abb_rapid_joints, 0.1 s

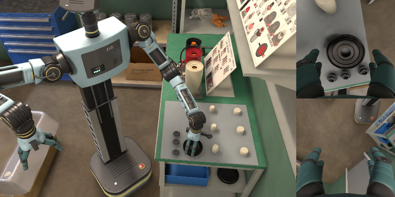R joints 9 106 3 111 -71 95 111, 381 -419 491, 0 0 -100, 0 100 0, 112, tips 19 -66 131, 19 66 131, -19 66 131, -19 -66 131. L joints 28 23 -33 60 -146 77 -47, 497 273 66, -1 0 -100, 49 -87 0, 112, tips 19 70 129, 19 -70 129, -19 -70 129, -19 70 129. Torso joints 909. Base. Camera 1029 -362 1284, -58 38 -72, 58 81 -4
T_ROB_R: MoveAbsJ [8.7,105.6,2.8,110.7,-71.3,95.2,110.7], vmax, fine, tool0;
T_ROB_R: g_MoveTo 111.7;
T_ROB_R: Set_thumb [18.6,-65.9,131.2];
T_ROB_R: Set_index [18.6,65.7,131.2];
T_ROB_R: Set_middle [-18.6,65.7,131.2];
T_ROB_R: Set_ring [-18.6,-65.7,131.2];
T_ROB_L: MoveAbsJ [27.9,23.1,-33.3,59.9,-145.7,76.6,-46.5], vmax, fine, tool0;
T_ROB_L: g_MoveTo 111.7;
T_ROB_L: Set_thumb [18.7,69.8,128.7];
T_ROB_L: Set_index [18.6,-69.5,128.7];
T_ROB_L: Set_middle [-18.6,-69.9,128.9];
T_ROB_L: Set_ring [-18.6,69.7,129.4];
Set_torso [909.2];
Set_base [0.0,0.0,0.0];

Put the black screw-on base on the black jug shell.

T_ROB_R: MoveAbsJ [8.7,105.6,2.7,110.7,-71.3,95.2,110.8], vmax, fine, tool0;
T_ROB_L: MoveAbsJ [29.5,22.1,-36.6,53.7,-144.3,71.3,-46.7], vmax, fine, tool0;
T_ROB_L: Set_index [18.6,-69.6,128.7];
T_ROB_L: Set_middle [-18.6,-69.8,129.2];
T_ROB_L: Set_ring [-18.6,69.1,129.3];
